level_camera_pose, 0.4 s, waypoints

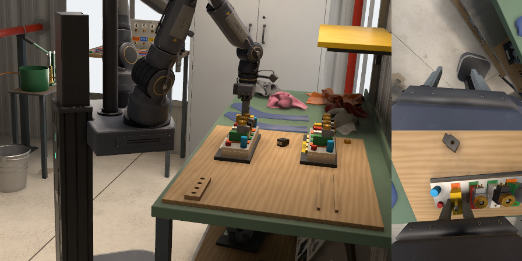R 187 462 1842, 0 100 0, -21 0 -98, 23. L -81 394 2388, 0 100 0, 54 0 -84, 70. Base. Camera 562, 1 27 96, 100 -4 0
R547615710500600500479500402023 L480598847500600500554500416070 B500500500

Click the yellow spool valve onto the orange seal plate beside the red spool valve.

R547616710500600500479500402000 L480598847499600501554501416070
